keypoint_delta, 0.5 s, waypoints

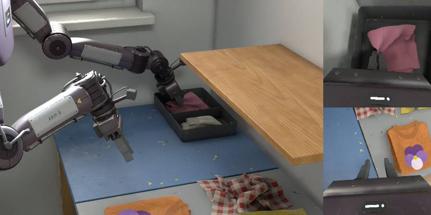R -82 715 1252, 46 88 -11, 5 -15 -99, 36. L 74 815 1825, 40 85 34, 35 20 -92, 3. Base. Camera 845, 0 42 91, 100 -1 0

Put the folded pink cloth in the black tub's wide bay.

R500500500 L497496510510506472489493529 B500500500
